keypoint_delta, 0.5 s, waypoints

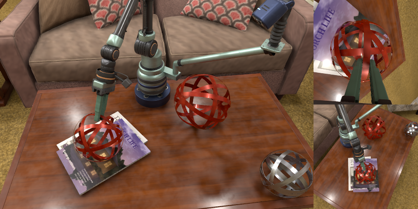R -215 651 626, -24 88 -41, -39 -47 -79, 14. Camera 1314, -1 69 73, 100 1 0

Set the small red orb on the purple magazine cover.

R500500500506507512494493488
